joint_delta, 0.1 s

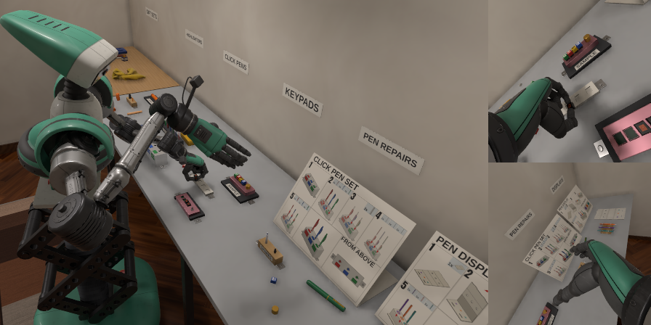R joints 54 87 -13 137 -113 85 -48, 477 -291 408, 66 46 -59, 43 -88 -20, 96, tips 15 -12 123, 21 106 124, 4 106 125, -13 107 122, -28 104 102. L joints 33 28 -56 122 2 -100 71, 434 59 40, 0 0 -100, -97 -22 0, 3, tips 18 -33 106, 19 -58 108, 6 -44 67, -10 -40 59, -21 -40 54. Torso joints 245. Base. Camera 223 -1138 919, 27 79 -54, 95 -29 6

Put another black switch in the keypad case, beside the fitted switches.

R500501500500500499501500 L504436449502455440527497t500496498i501506497m500500497r500499498l500499498 B500500500
